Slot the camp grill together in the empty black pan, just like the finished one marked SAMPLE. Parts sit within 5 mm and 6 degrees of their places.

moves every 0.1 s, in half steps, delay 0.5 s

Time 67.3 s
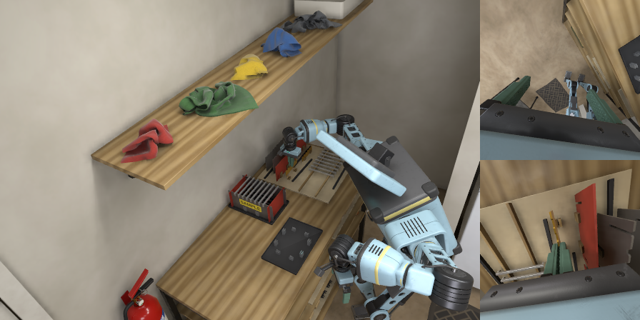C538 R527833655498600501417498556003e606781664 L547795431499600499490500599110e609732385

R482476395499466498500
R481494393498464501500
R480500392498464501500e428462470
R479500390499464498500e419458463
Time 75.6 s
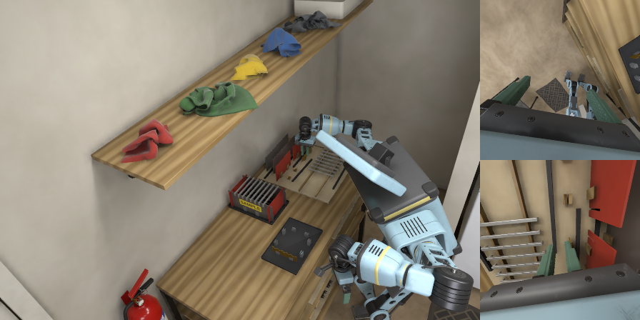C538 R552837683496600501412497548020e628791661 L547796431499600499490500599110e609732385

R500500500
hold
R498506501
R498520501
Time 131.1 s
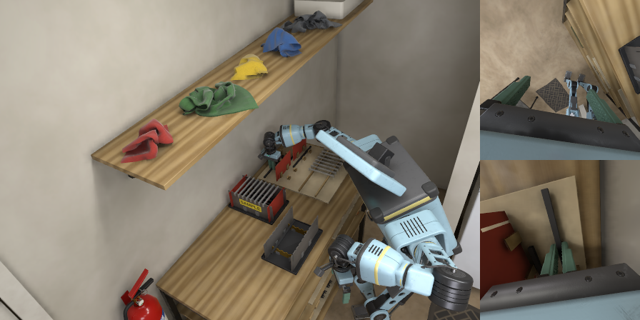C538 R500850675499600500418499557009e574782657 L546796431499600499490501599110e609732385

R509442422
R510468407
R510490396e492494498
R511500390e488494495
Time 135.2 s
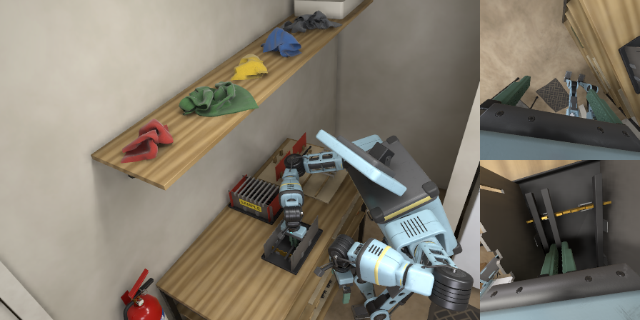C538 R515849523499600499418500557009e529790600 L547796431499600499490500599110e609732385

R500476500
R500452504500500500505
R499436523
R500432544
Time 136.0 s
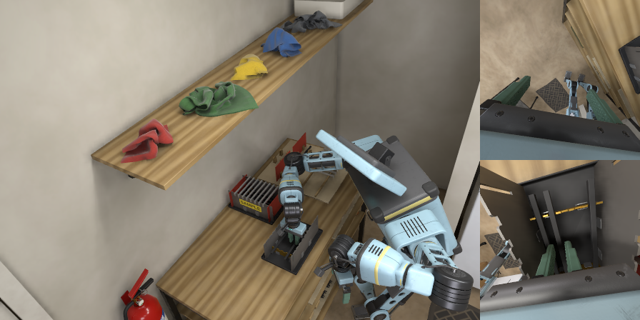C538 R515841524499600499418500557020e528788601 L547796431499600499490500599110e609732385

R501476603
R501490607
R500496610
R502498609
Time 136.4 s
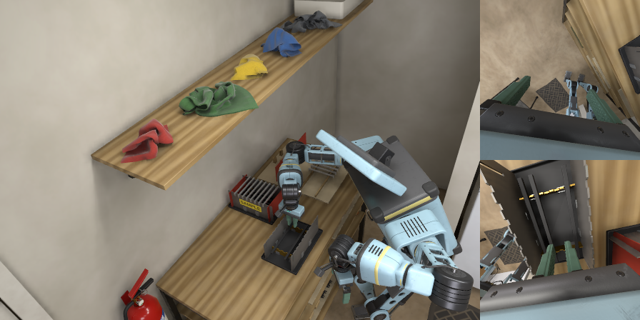C538 R516827540499600499418500557020e532780614 L547796431499600500490500599110e609732385

R502498609
R501498607
R501498607e576490553
R499498608503502501500
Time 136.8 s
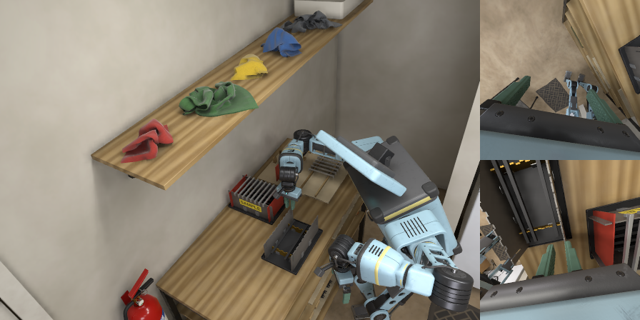C538 R516822566499600499418500557020e547777638 L547796431499600500490500599110e609732385

R499496608
R500498610
R502498609
R502498609
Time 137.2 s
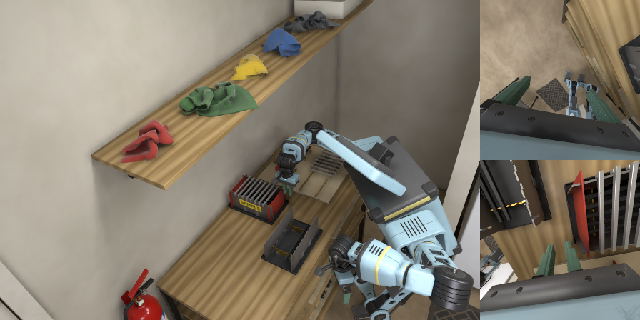C538 R516822588499600499418500557020e560777649 L547796431499600500490500599110e609732385

R499496608
R500496610
R500498610
R499498608
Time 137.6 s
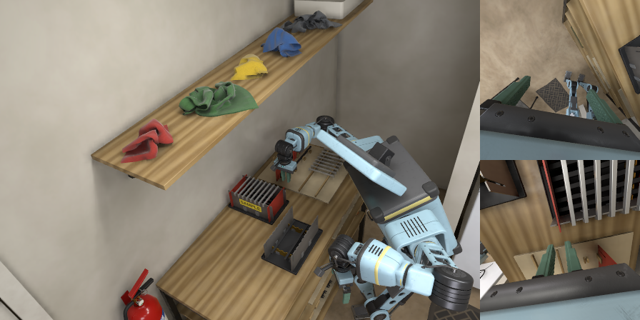C538 R516821615499600499418499558020e580775659 L547796431499600500490500599110e609732385

R500500606
R500504601
R501510580
R501512555
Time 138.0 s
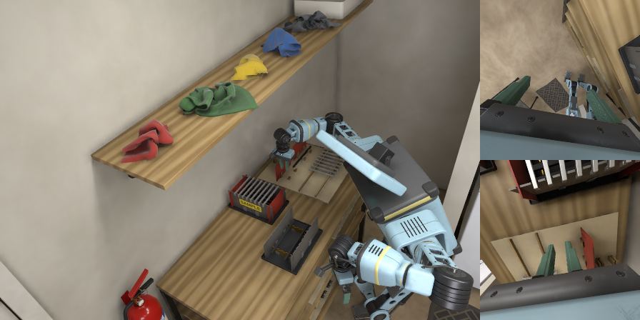C538 R517820637499600499419499558020e589774662 L547796431499600500490500599110e609732385

R500508525
R499504507
hold
hold
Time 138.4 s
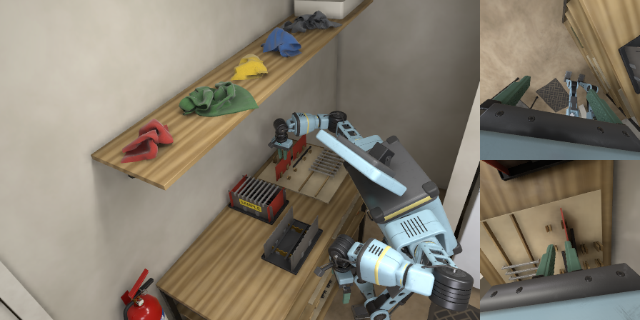C538 R517821659499600499419499558020e594774663 L547796431499600499490500599110e609732385

R499526498
R499552498
R499556498499498498500
R499544498
R499526498
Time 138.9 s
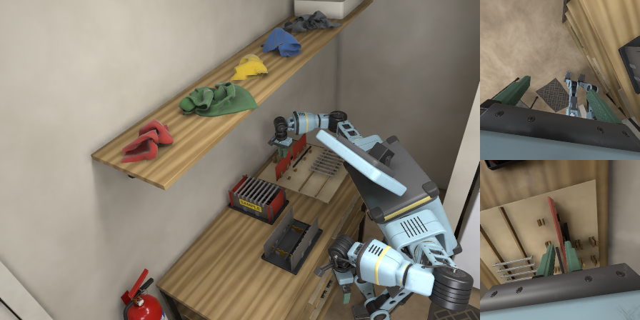C538 R517823665498600500419499558020e595774663 L547796431499600499490500599110e609732385

R500508500
hold
R500500500500500500480
hold
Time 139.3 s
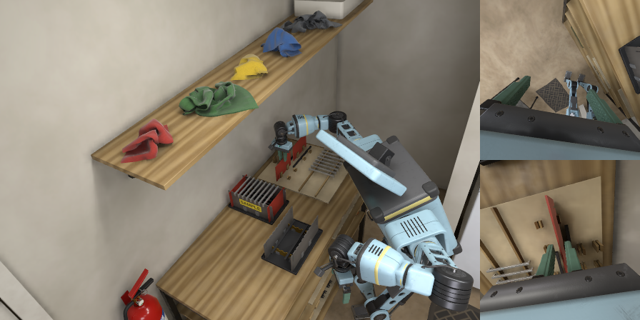C538 R516832664499600499418500557020e594775663 L547796431499600499490500599110e609732385

hold
hold
hold
hold
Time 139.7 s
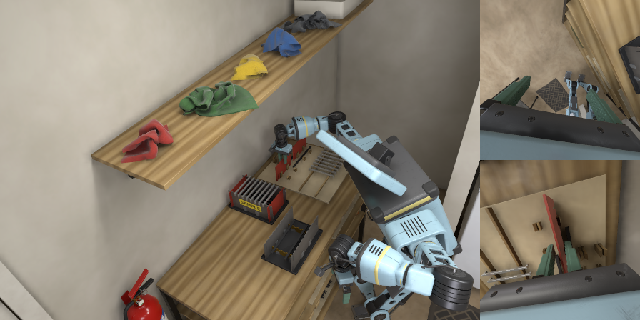C538 R516835664499600499418500557020e594775663 L547796431499600499490500599110e609732385

R500478500
R500454500
R499436498
R501428497
R497426486
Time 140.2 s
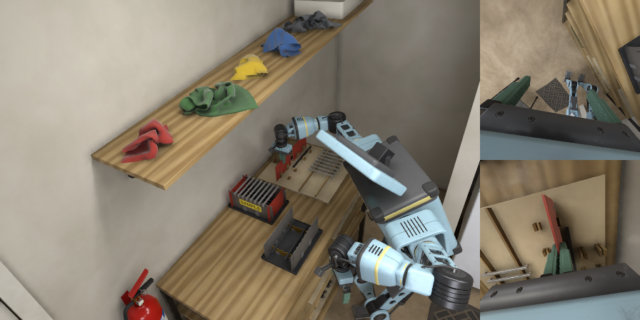C538 R516835664499600500418499557003e594775663 L547796431499600499490500599110e609732385

R495428471501498502500
R491436443503488501500
R489440419500478500500
R488448406500474500500
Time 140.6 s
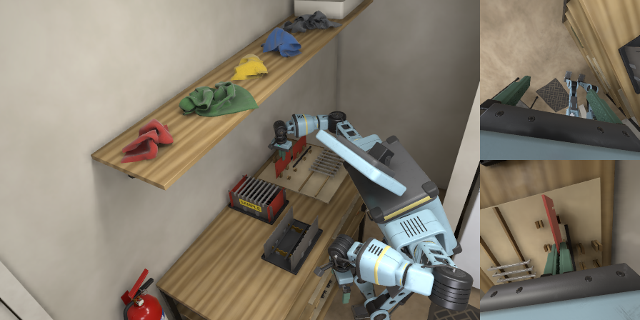C538 R516827664499600499418500557003e594774663 L547796431499600499490501599110e609732385

R489456403500472500500
R487472399500470500500
R488488397499468498500
R488496394499468498500e448498481
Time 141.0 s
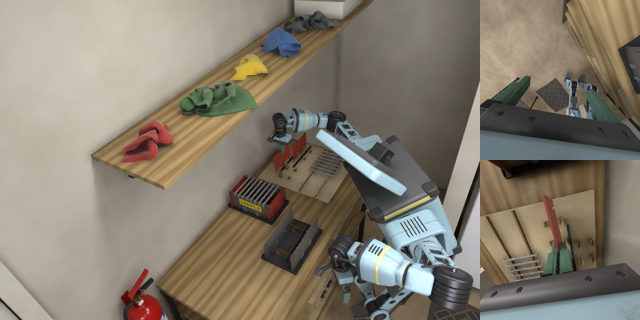C538 R515810655499600500415499552003e590773662 L547796431499600499490501599110e608732385

R487498392500468500500e445496476
R487496392500468500500e440498472
R487498395500468500500
R487498395500470500500
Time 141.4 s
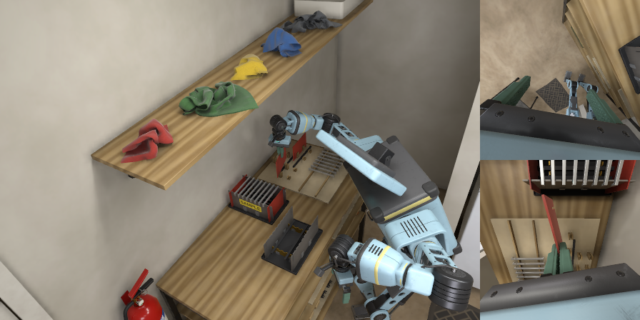C538 R513802636499600500406499535003e582774660 L547796431499600499490501599110e608732385

R486494393498470501500e437492458
R487496392498468501500e438478452
R488498394500468500500e440470447
R488498394500468500500e438478439
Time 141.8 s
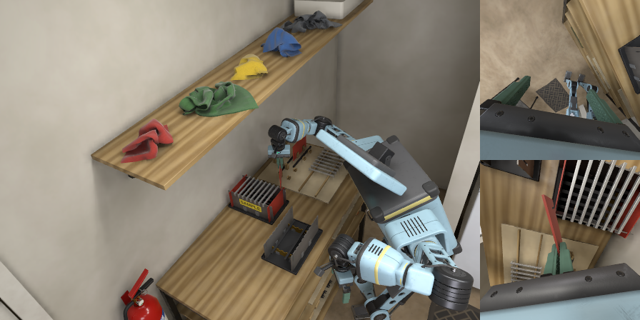C538 R510802612499600500401499511003e570773655 L547795431499600499490501599110e609731385

R487498395500468500500e439486433
R487498395500470500500e447472431
R486496393498470501500e450470423
R488496394498468501500e450488420
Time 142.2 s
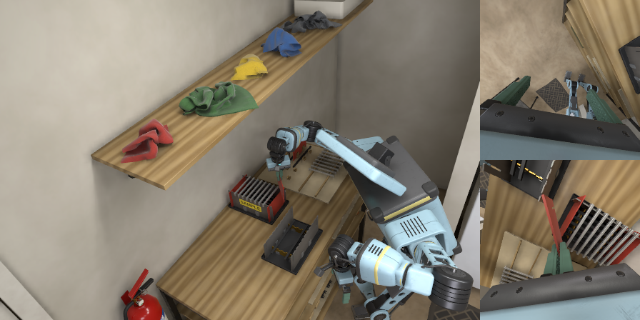C538 R507802589499600500401499486003e555772645 L547796431499600499490501599110e608732385

R487500395500468500500e454494414
R487496395500468500500e459490406
R486492393498470501500
R488502394500470500500
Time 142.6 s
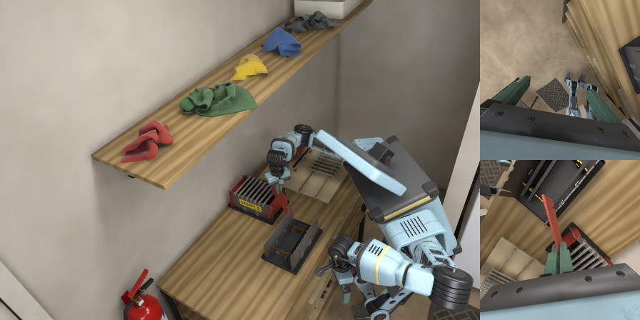C538 R504802562499600500408499460003e539765626 L546795431499600499490501599110e608731385

R488500394500468500500
R488502397498468501500
R487506404499472503500
R490510425501482502500
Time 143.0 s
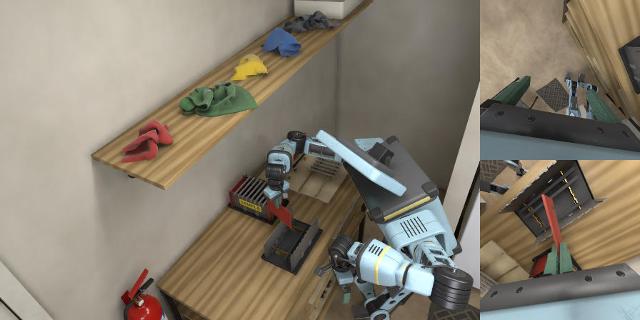C538 R501801541499600500419499441003e531763611 L546795431499600499490501599110e609731385

R495512450500492500500
R496508477
hold
hold
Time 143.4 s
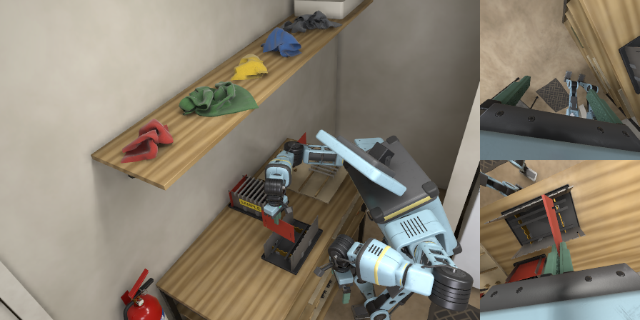C538 R498803515499600500438499422003e526763584 L547796431499600499490501599110e608731385

hold
R503510501499500498500
R504522500
R503524501
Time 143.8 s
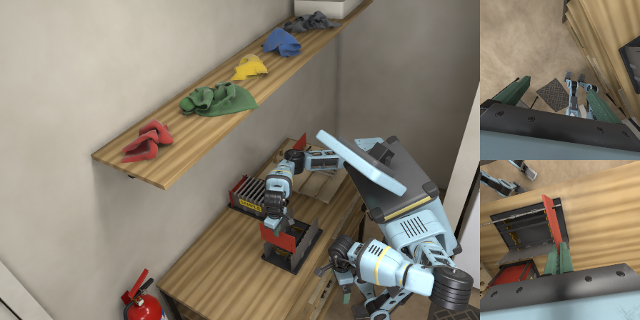C538 R497805506499600500443499418003e526764577 L547796431499600499490501599110e608732385

R503522501
R502528499
R500536500
R500542500
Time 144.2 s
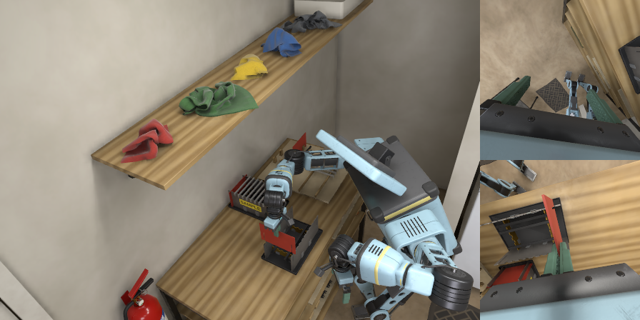C538 R497806506499600499442499418003e526765577 L547796431499600499490500599110e609732385

R500542500
R500534500
R502526499
R502526499
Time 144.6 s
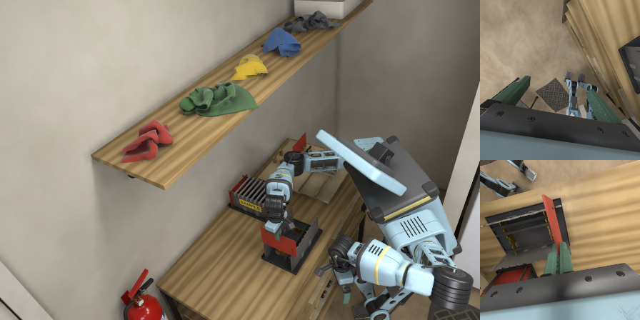C538 R497812506499600499442499418003e525768578 L547796431499600499490500599110e609732385

R501532502
R500540500
R502546499
R502540499
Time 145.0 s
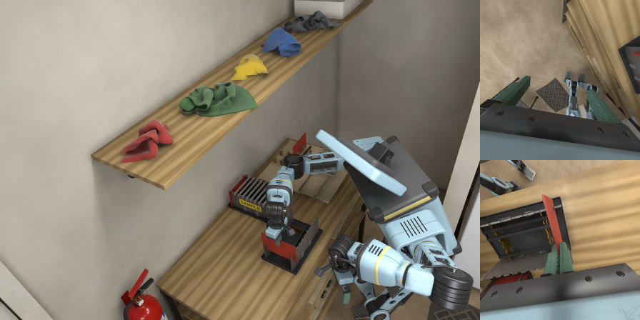C538 R497822506499600500442499418003e525773578 L546796431499600499490500599110e609732385

R500526500
R500512500
hold
hold
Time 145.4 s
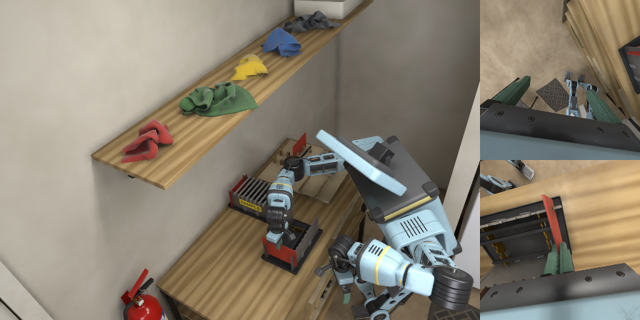C538 R497831506499600499442499418003e525779578 L547796431499600499490500599110e609732385

R500502500500500500511
hold
hold
hold
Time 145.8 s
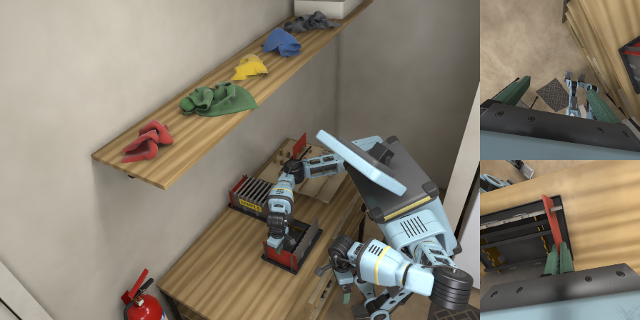C538 R497836506499600500442499418003e525781578 L547796431499600499490500599110e609732385

R500486500
R500462500
R501442502
R502432508
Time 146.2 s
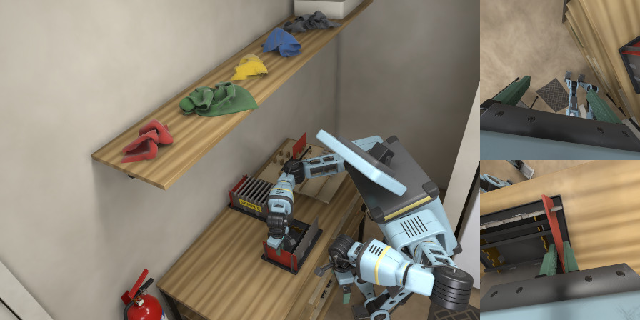C538 R497836506499600500442499418014e525781578 L547796431499600499490500599110e609732385

R505440525500502500506
R512466553500508500500
R519488579499514498500e505490582
R523496597499520498500
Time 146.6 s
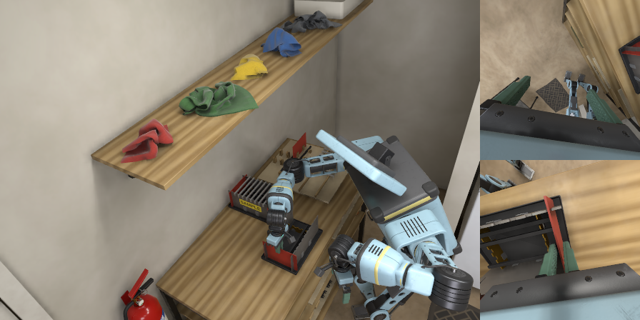C538 R497829506499600499442499418014e525777578 L547796431499600499490500599110e608732385

R525498605500524500500
R528500606502524499500
R527500604502524499500
R527500604499524498500
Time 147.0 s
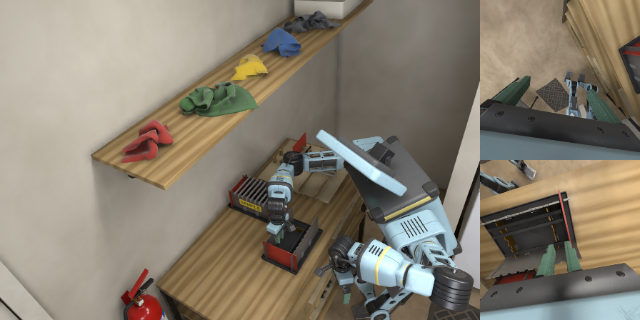C538 R500821516499600499438499422020e526773590 L547796431499600500490500599110e609732385

R528500606499524498500
R528502606502524499500
R525502605502524499500e561498587
R525500605502526499500e568498583
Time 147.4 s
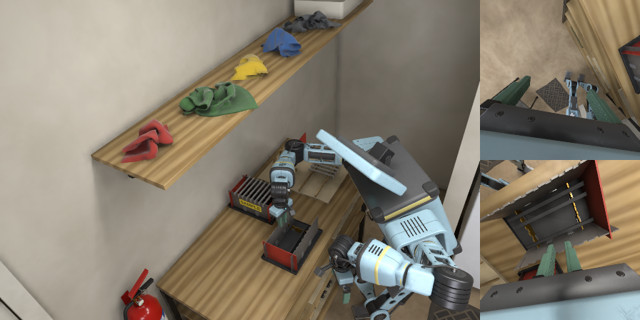C538 R505820540499600499425499434020e531773613 L547796431499600500490500599110e609731385

R527498604502526499500e573498576
R525498605500524500500e583498573
R525502605499524498500e586502566
R525500605500524500500e587498556
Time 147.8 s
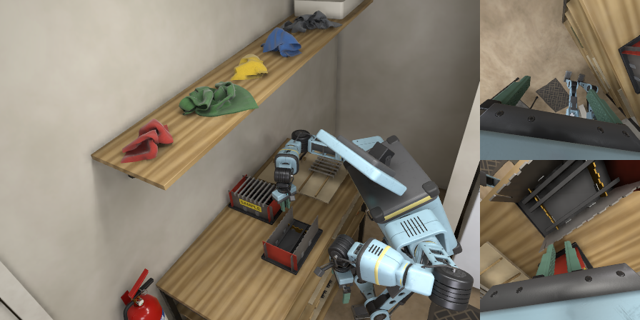C538 R511821563499600499414499450020e544774634 L547796431499600500490500599110e609732385

R527500604502524499500
R527498604502524499500
R527502604502524499500
R525500605500524500500
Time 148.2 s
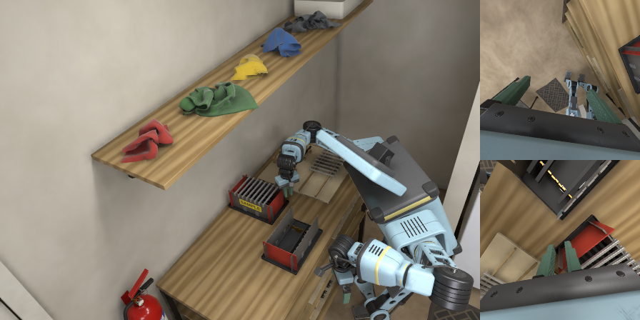C538 R516820584499600499406499465020e557774647 L547795431499600500490500599110e609732385

R525500605500526500500
R525500605500526500500
R525500605502524499500
R525500605502524499500
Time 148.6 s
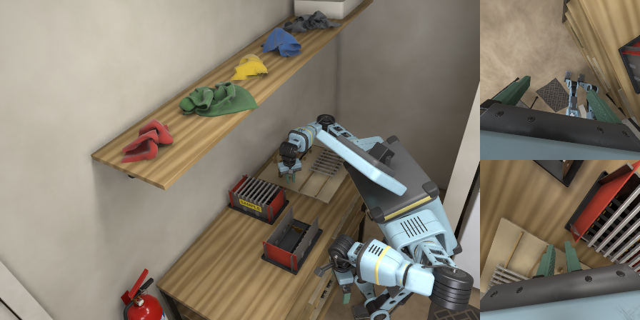C538 R523821610499600499401499485020e582774660 L547796431499600500490500599110e609732385

R525500605500524500500e558504504
R525500605500524500500e547506501
R525498605502524499500e541504500
R525500605502524499500
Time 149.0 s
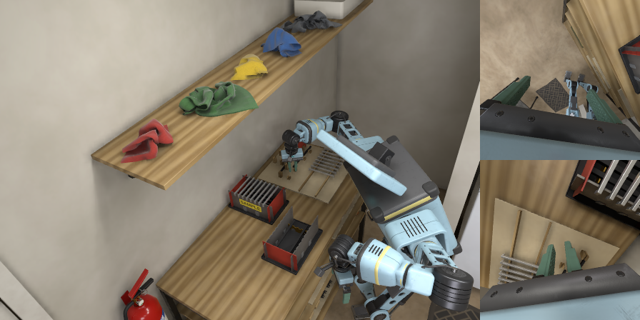C538 R528821631499600499400499502020e597774663 L547796431499600500490500599110e609732385

R525502605500524500500
R525498605501526502500
R525498605503526501500
R525500605502524499500e498506501
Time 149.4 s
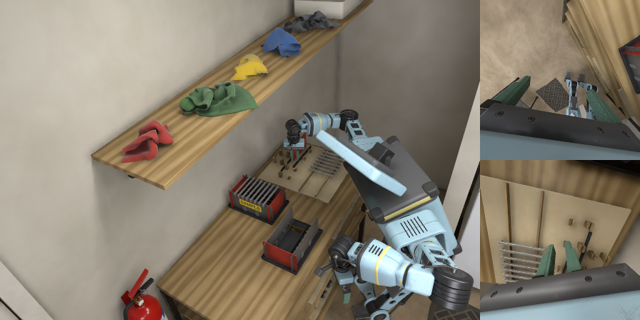C538 R534821657499600499403500523020e612774664 L547795431499600499490500599110e609732385

R524502604500524500500
R523506602500524500500
R521510587502518499500
R515512563
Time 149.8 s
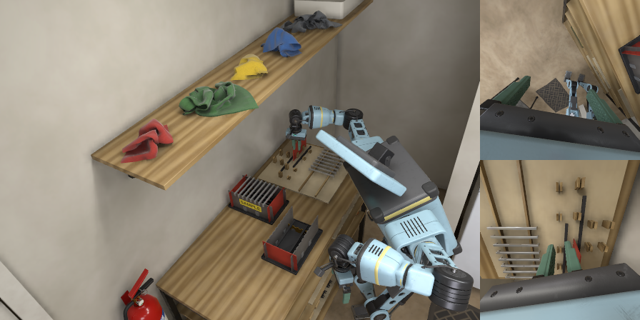C538 R540821681499600499409499542020e616773664 L547796431499600499490500599110e609732385

R507510537503502501500
R502506515
hold
hold
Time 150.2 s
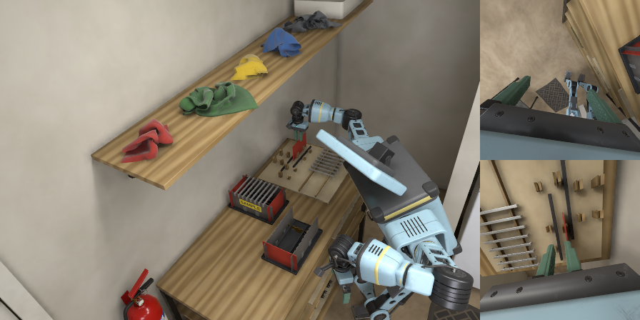C538 R545822700499600498417500555020e614774664 L547796431499600499490500599110e609731385

hold
R498524501
R498548501
R498552501
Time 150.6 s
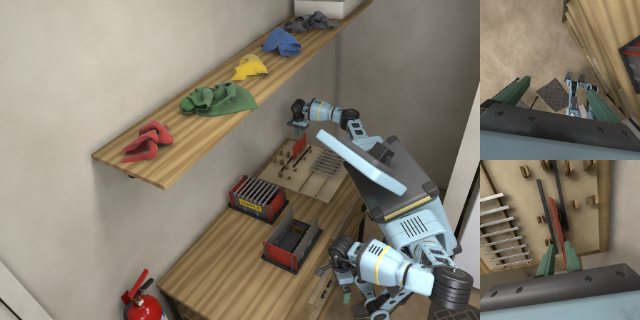C538 R547823707499600499418499557020e612774664 L547796431499600499490500599110e609731385

R498544501
R500524500
R500506500500502500500
hold
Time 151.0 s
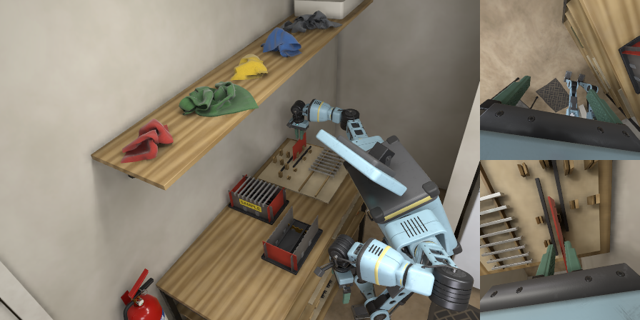C538 R547827707499600499418499557020e612774664 L547796431499600499490500599110e608731385

R500500500500500500480
R500500500
hold
hold
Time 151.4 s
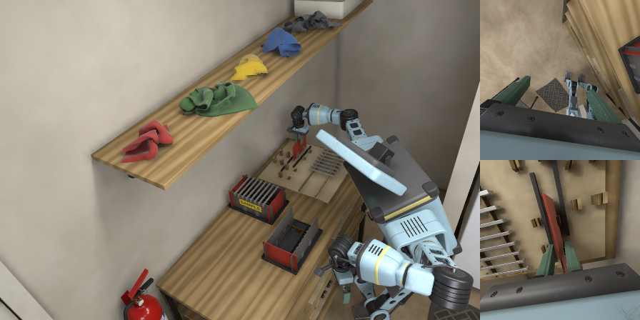C538 R546835708499600499418499557020e611774664 L547796431499600499490500599110e608731385

hold
hold
R500476500e504508500
R500454500
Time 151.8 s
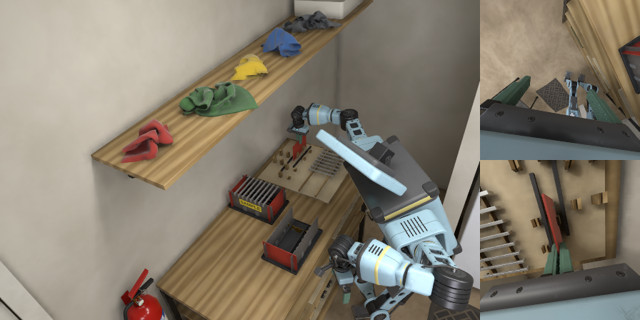C538 R546835708499600499418499558003e611774664 L547796431499600499490500599110e609731385

R499438498
R498430497
R497432486
R496442468500496500500
R495462438500486500500
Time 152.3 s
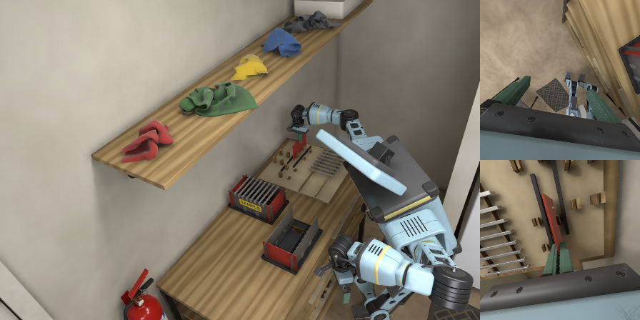C538 R546830708499600499418499558003e611775664 L546795431499600499490501599110e608731385

R493478410500474500500
R491486395500468500500e529506498
R491486390498466501500e520508498
R489486391498466501500e515504498
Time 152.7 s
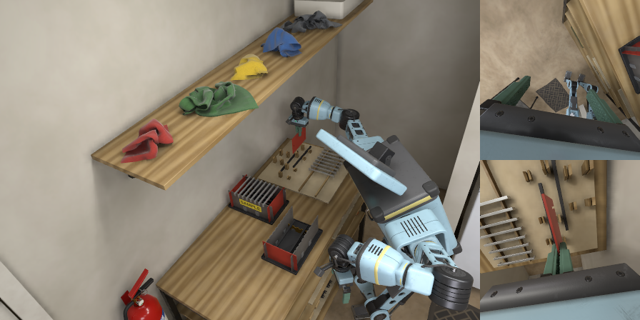C538 R546818705499600499418500557003e611774664 L547796431499600499490501599110e608731385

R489486391500468500500e504500500
R490488389499466498500e494502501
R490488389497466499500
R487486388498466501500
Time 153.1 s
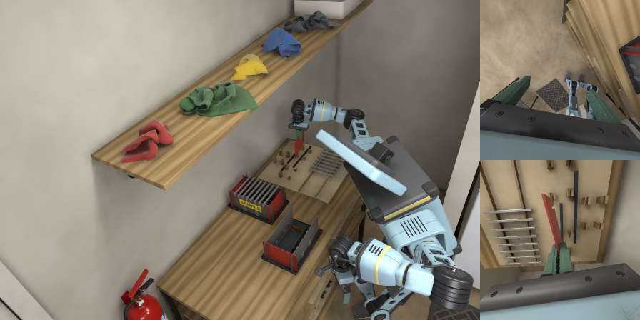C538 R544813686499600500408499540003e617774664 L547796431499600499490501599110e608732385

R490486389499466498500
R488486390499466498500
R488488390498466501500
R488486390498466501500
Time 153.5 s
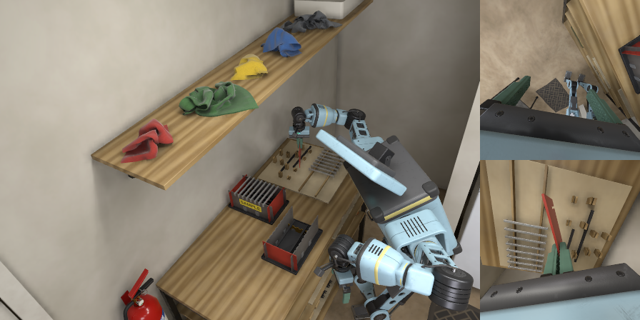C538 R542810659499600500401499512003e617774664 L546795431499600499490501599110e608731385

R490486389499466498500
R490486389499466498500
R488486390498466501500
R489486391498466501500
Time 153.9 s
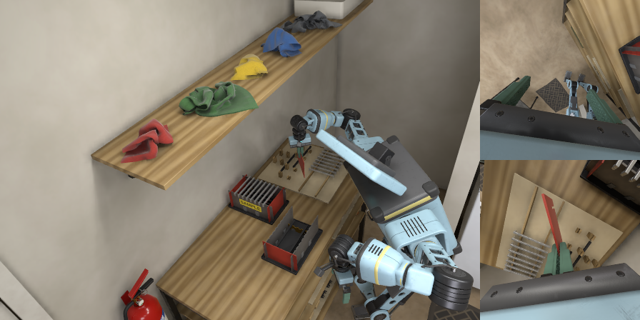C538 R539807635499600500401499487003e609773664 L547796431499600499490501599110e608731385

R489488391500466500500e398488470
R488490390500466500500e393482457
R489490391500466500500e399480451
R489494391500466500500
